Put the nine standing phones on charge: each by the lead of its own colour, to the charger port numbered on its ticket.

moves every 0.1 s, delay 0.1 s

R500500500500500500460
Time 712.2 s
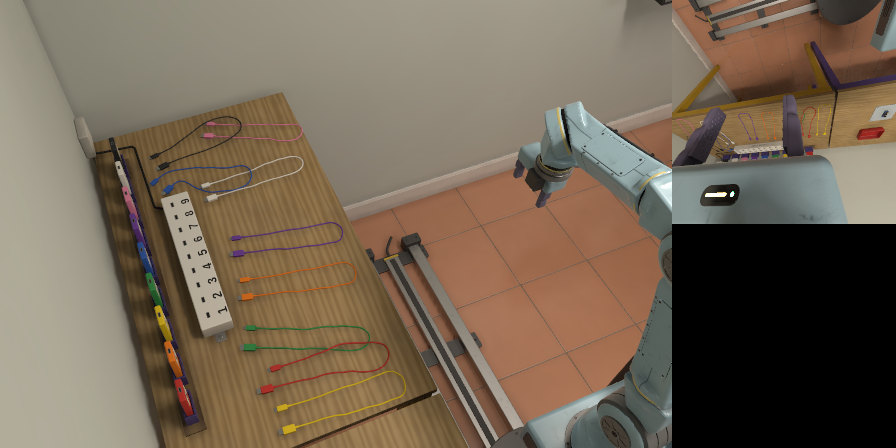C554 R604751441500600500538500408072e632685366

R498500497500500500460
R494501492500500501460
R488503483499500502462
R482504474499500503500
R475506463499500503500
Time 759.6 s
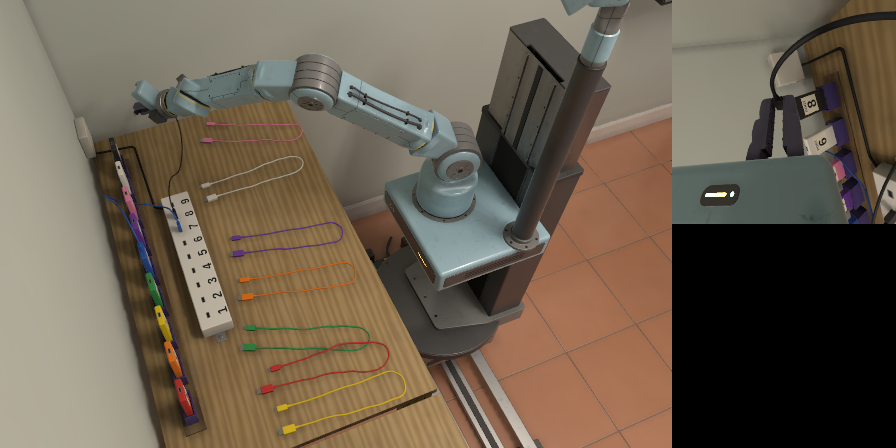C554 R380783540418548530555582517011e492725500

R493499493533472498500
R492500493533472500500
R490500492533472501500
R489501491533472502500e492510509
R488500491532472504500e491513511
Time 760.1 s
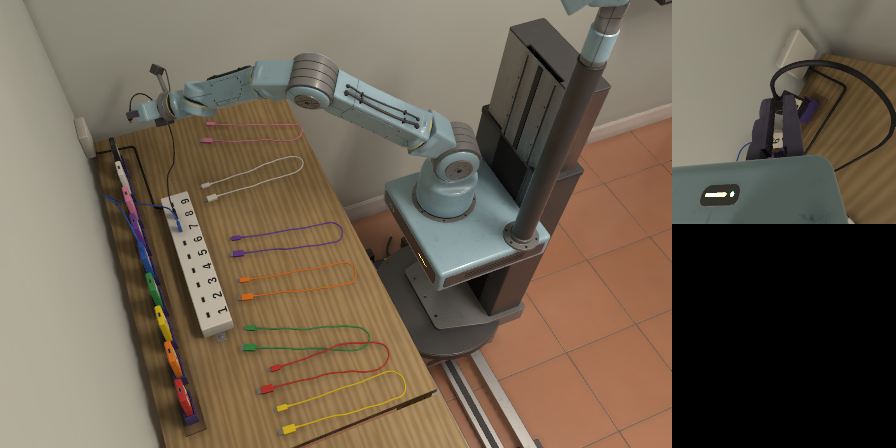C554 R375783536407536509527547584011e491727504

R484502490528470505500e488519516
R479505487523469504500
R478508488517473503500
R480511489511477502500
R485511491506485501500
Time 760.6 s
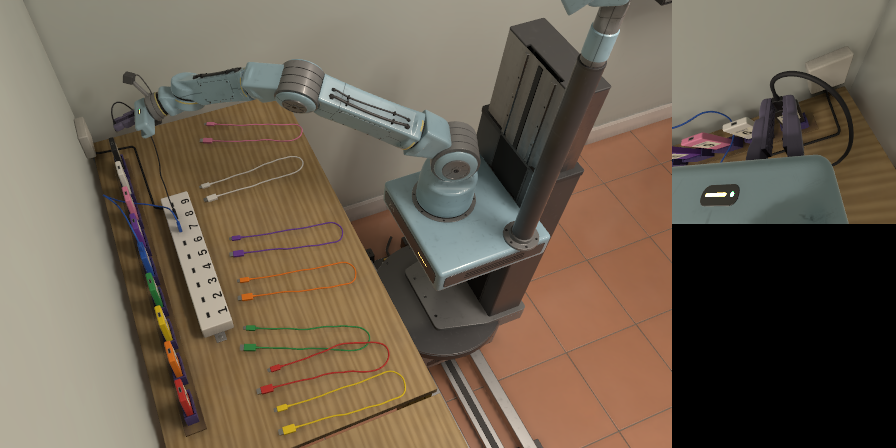C554 R366786529409533473473504596011e484739513

R491510495503492501500
R496507497501497500500
R498503500500499500500
hold
hold
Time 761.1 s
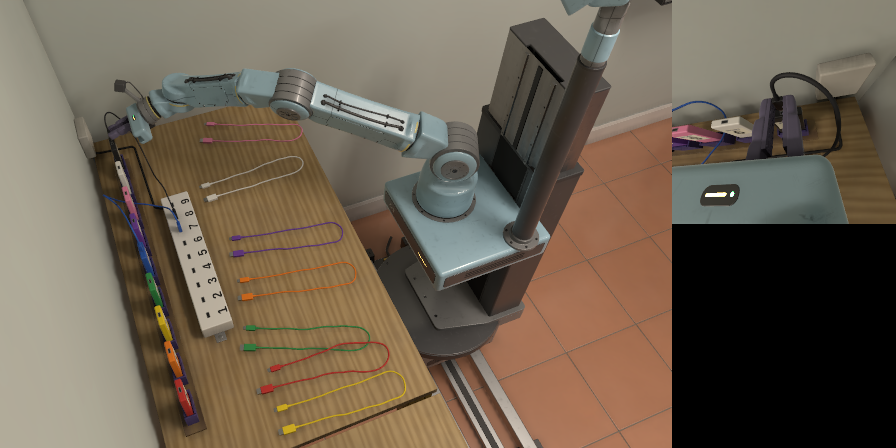C554 R362790527413534464462500593011e480749518

hold
hold
hold
R500502499
R500505498
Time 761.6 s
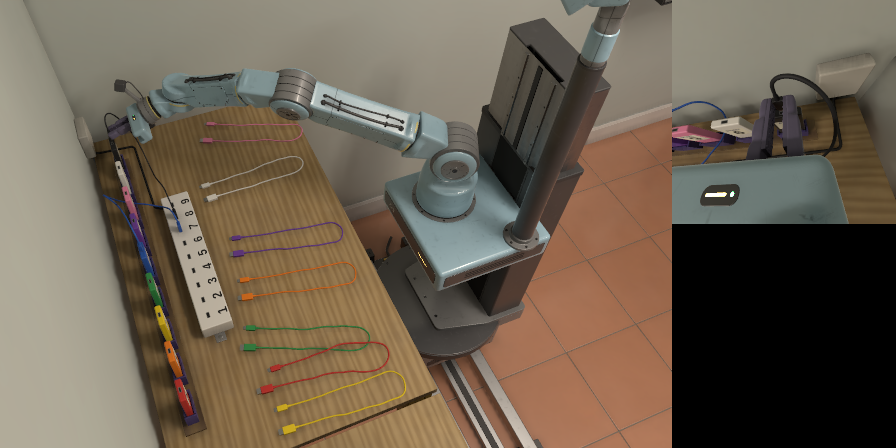C554 R362790527413533464462500593011e480749518

R500506498
R500505500
R500504500
R500505500
R500506500
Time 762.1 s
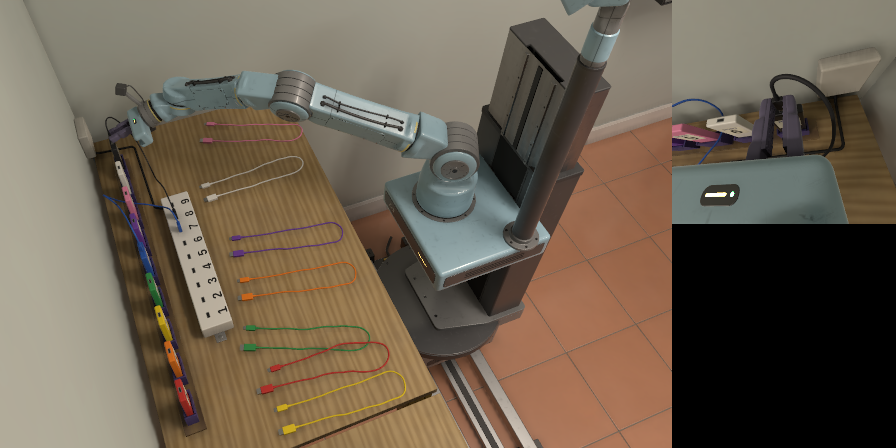C554 R362793527413533464462500593011e479750518

R500509500
R500511500
R500514500
R499516500
R499517500
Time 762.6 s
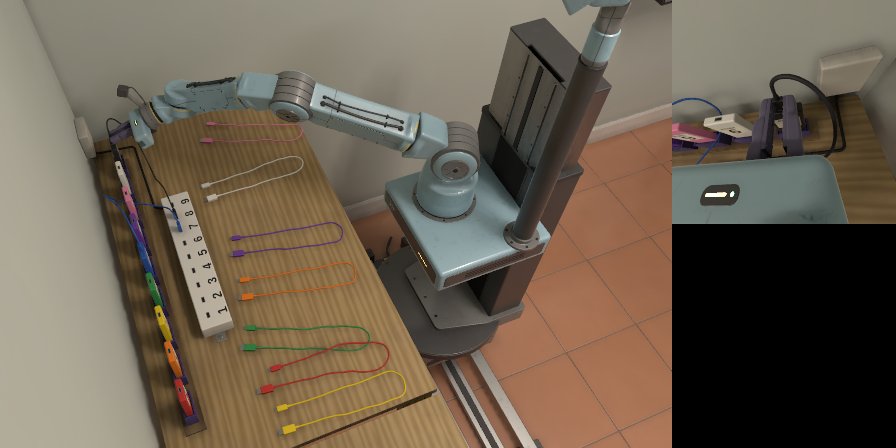C554 R362794527412531464462500593011e479750518

R500514500
hold
hold
R499509500
R500505500
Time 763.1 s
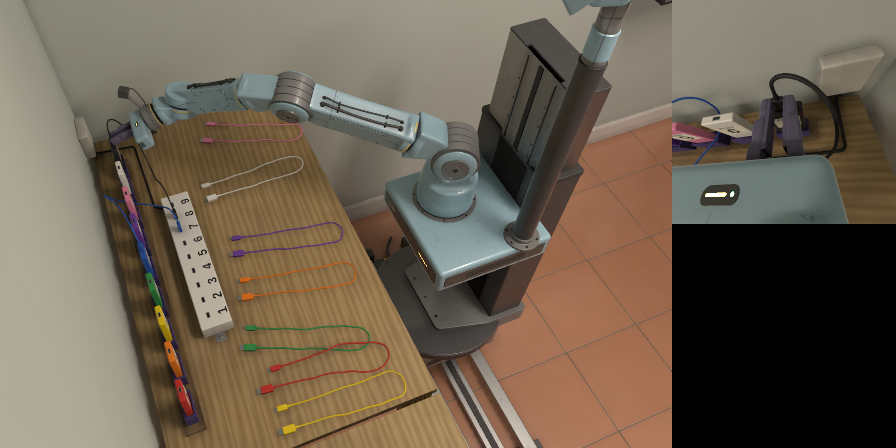C554 R362795527412531464462500593011e479751518

R500502500
R500501500501500499510
hold
hold
hold
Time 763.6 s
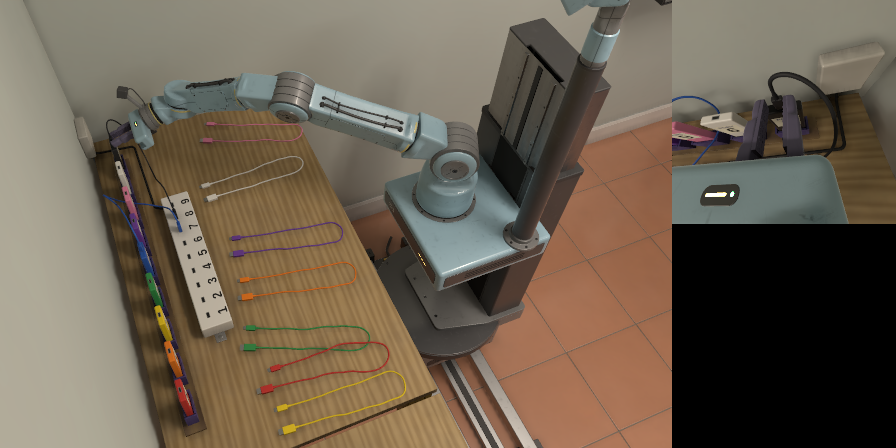C554 R362795527413533464462500593021e479751518

hold
R499499501
R499499503
R503499504
R507498504
R511495504
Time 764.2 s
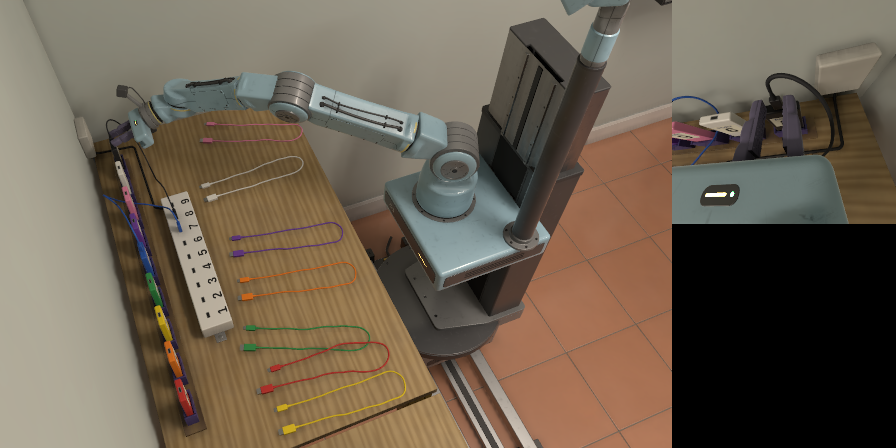C554 R362795528413533464462500593021e479750518

R513495505
R513495505
R511496505
hold
hold
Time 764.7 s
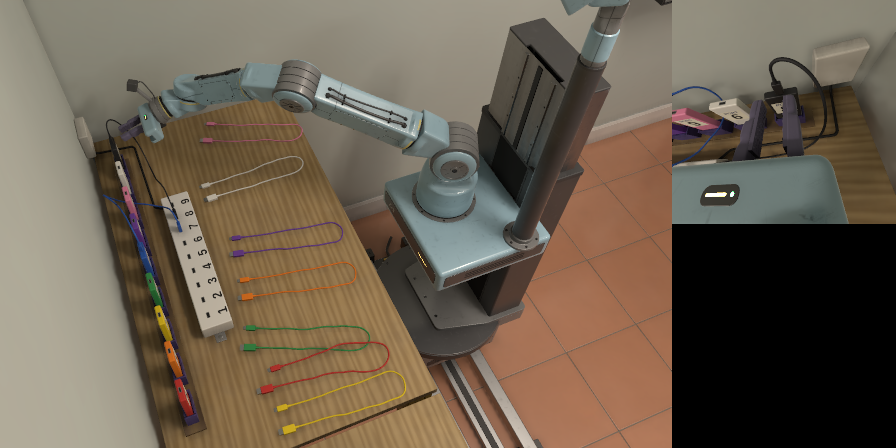C554 R369792530413533465462500593021e482743518

hold
R501500500
hold
hold
R503499502498503499503
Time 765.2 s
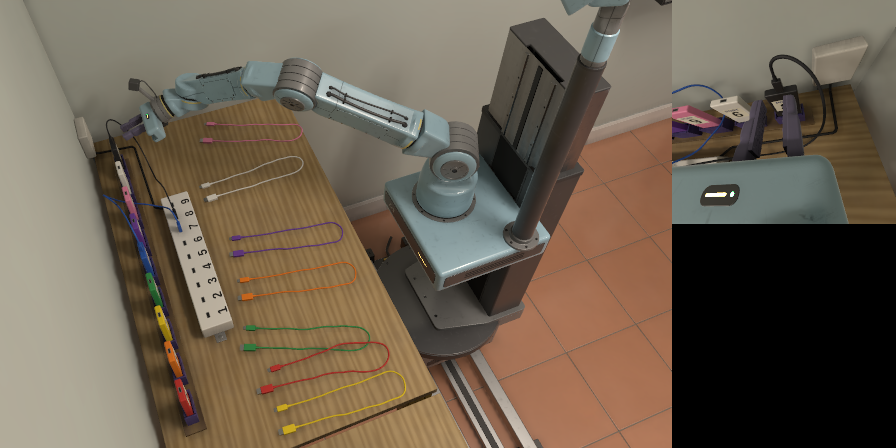C554 R369792530413533464462500593021e482742518

R507497504496506498500
R514494507492511497500
R520493511487516496500
R526492513482521495500
R528492514477524493500
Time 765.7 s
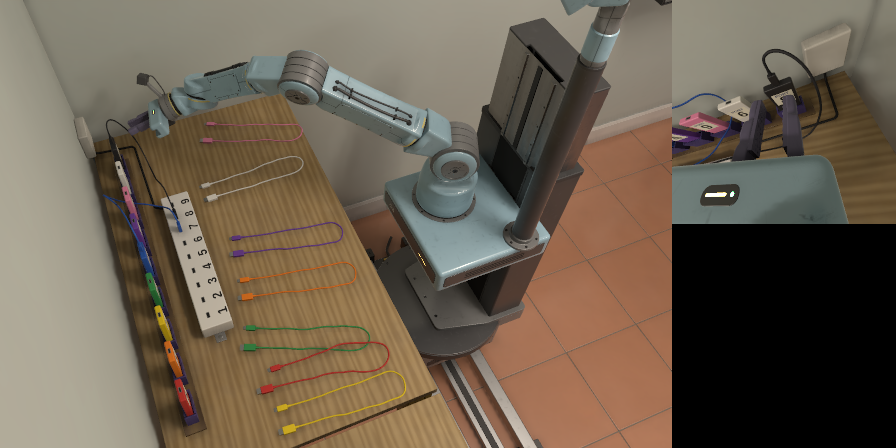C554 R375790534409533475478513597024e487733516

R528493514473526493500
R526495514472527494500
R524497512470527494500
R521497511469527495500
R519499511469528496500
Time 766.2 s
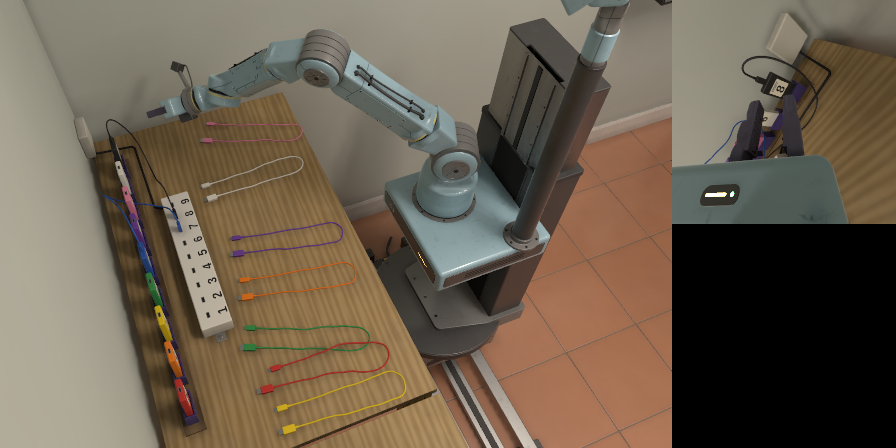C554 R390786541408539503528559576024e497718513

R518500508468528498500
R517501507467529499500
R515502508468529500500
R514503507468529501500
R513504507468530501500
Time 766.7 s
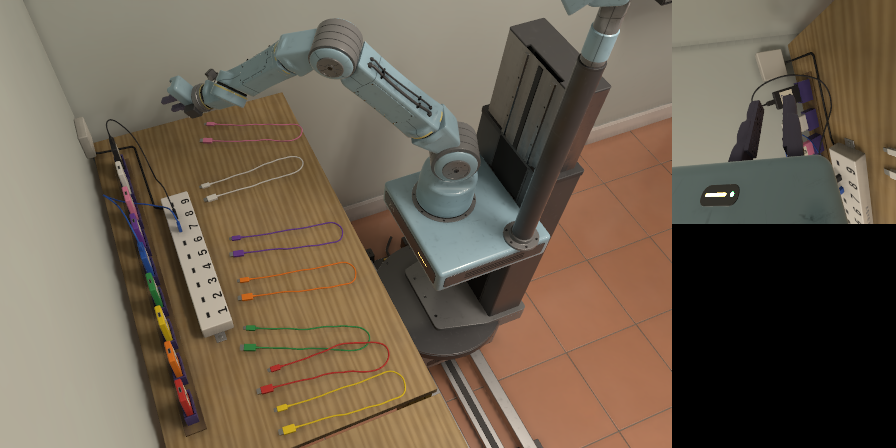C554 R400786546417551523554584505024e503711511

R513505506468530502500
R513507505468531502500
R514509506468531501500
R513511505468529501500
R514516505468528499500
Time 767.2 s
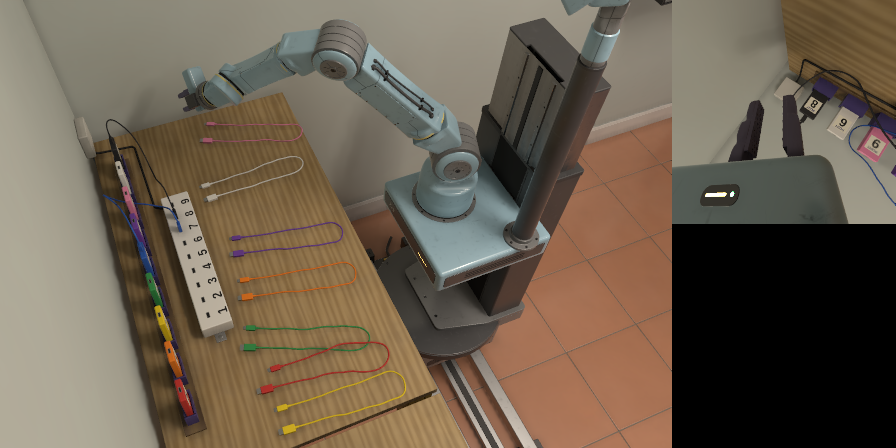C554 R407790550432566531531564430024e505710508

R515520504469526496500
R515527503471521492500
R514531503473514489500
R512531503480506487500
R510528501487499487500
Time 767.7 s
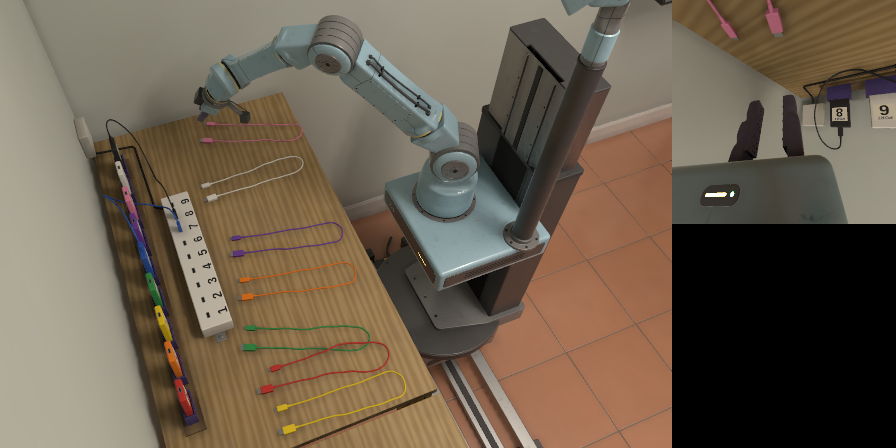C554 R415802552452586514495513401024e502713517

R506520499493496490500e489514509
R504512501496496494500
hold
hold
hold
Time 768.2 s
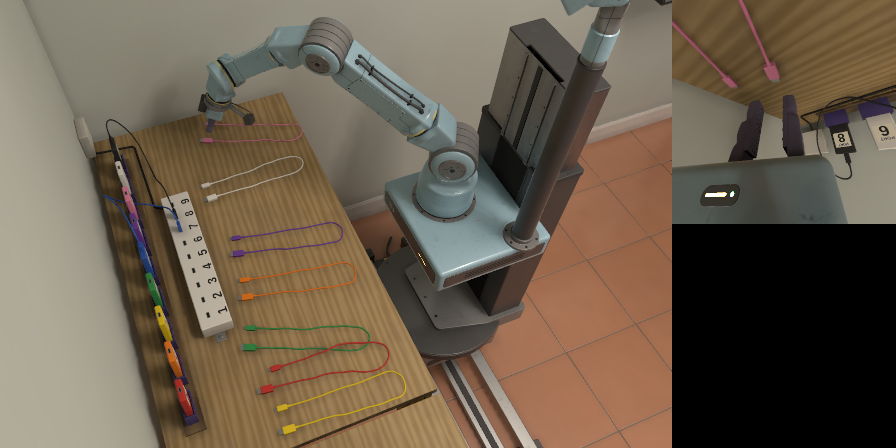C554 R418812552466594500499499400024e498719523

R500500500
R500501500
R499504500
R498508501
R497514501
R496519502
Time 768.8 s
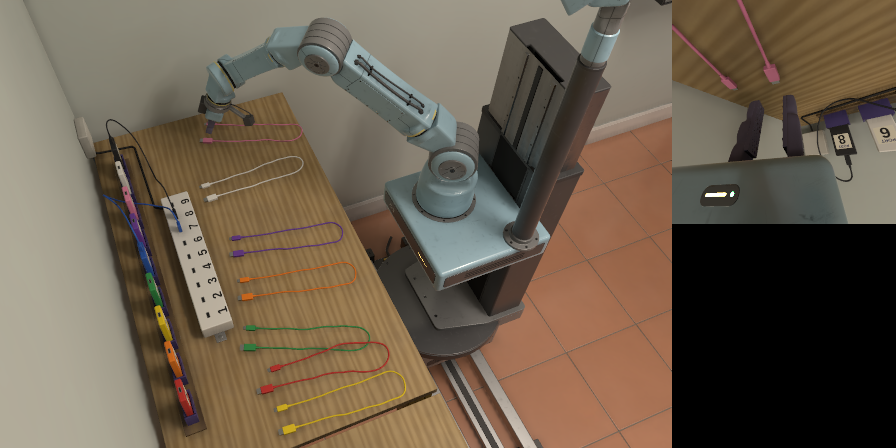C554 R418813552466594500499499400024e497720523

R495522502501500499500
R495521502
R495518500500500500500
R496514501
R497509500
